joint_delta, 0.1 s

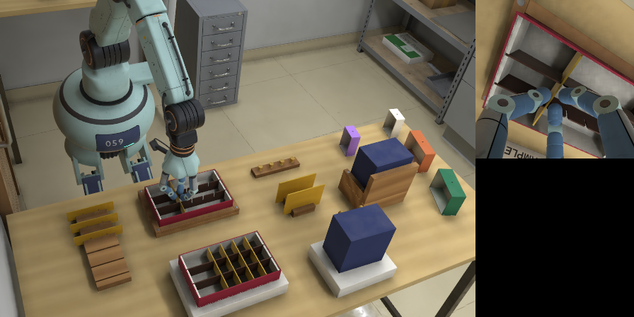R joints -7 20 106 -5 43 -78, 456 43 58, 3 -4 -100, 3 100 -4, 11, tips 0 -14 147, 11 7 146, -11 7 146. Torso joints 229. Camera 1320 -321 1067, -63 38 -68, 44 89 10

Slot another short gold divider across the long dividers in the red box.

R504486493503522505501t500500500i500500500m500500500
